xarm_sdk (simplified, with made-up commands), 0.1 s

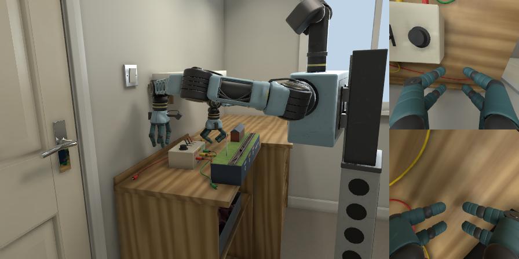R 565 -174 28, 5 -5 -100, -69 -72 1, 24, tips 19 -20 109, 19 20 109, -19 20 109, -19 -20 109. L 595 210 122, 3 1 -100, -31 95 0, 30, tips 19 23 131, 19 -23 131, -19 -23 131, -19 23 131. Base. Camera -141 1073 418, 54 -82 -21, -84 -55 -3
right.set_servo_cartesian([565.1, -174.4, 27.6, 179.6, -4.1, -43.8])
right.set_gripper_position(179)
right.move_thumb(18.6, -19.7, 108.8)
right.move_index(18.6, 20.1, 108.9)
right.move_middle(-18.6, 20.2, 109.2)
right.move_ring(-18.6, -20.0, 109.4)
left.set_servo_cartesian([595.3, 210.1, 122.1, 180.0, 2.0, -161.9])
left.set_gripper_position(227)
left.move_thumb(18.8, 23.2, 130.8)
left.move_index(18.6, -22.9, 131.5)
left.move_middle(-18.6, -23.0, 131.1)
left.move_ring(-18.6, 23.0, 131.0)
base.move(0.0, 0.0, 0.0)

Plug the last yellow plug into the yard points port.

right.set_servo_cartesian([564.6, -177.7, 27.3, 179.7, -4.0, -43.8])
right.move_thumb(18.6, -19.6, 108.9)
right.move_index(18.6, 20.3, 109.2)
right.move_middle(-18.6, 20.5, 109.4)
right.move_ring(-18.6, -20.6, 109.6)
left.set_servo_cartesian([594.7, 206.5, 123.5, 179.9, 2.1, -161.9])
left.move_thumb(18.9, 22.6, 131.5)
left.move_index(18.6, -23.3, 131.8)
left.move_middle(-18.6, -23.3, 131.2)
left.move_ring(-18.6, 23.3, 131.0)
base.move(-4.1, -36.3, 4.7)
